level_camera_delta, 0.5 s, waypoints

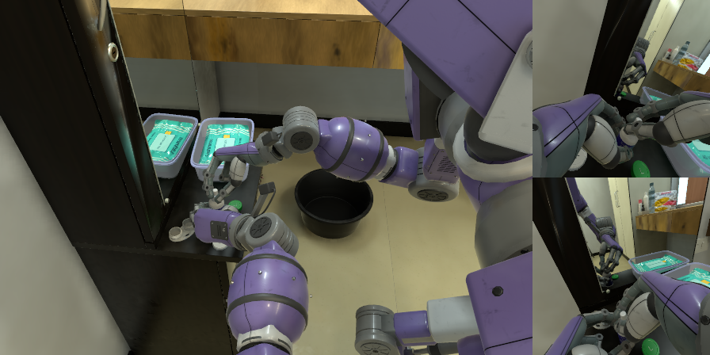R -117 588 585, -45 74 -50, -75 -1 66, 5, tips 12 37 123, 21 50 122, 9 62 125, -10 42 57. L -116 629 582, -6 58 82, 100 0 7, 24, tips 16 -27 124, 25 -66 125, 10 -66 125, -10 -43 56. Camera 661, -1 68 73, 100 2 0

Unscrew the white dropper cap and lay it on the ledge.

R500504502500457499495t509539479i499491496m495473485r500501499 L499499499500501500486t505457477i496520493m495524488r500501500
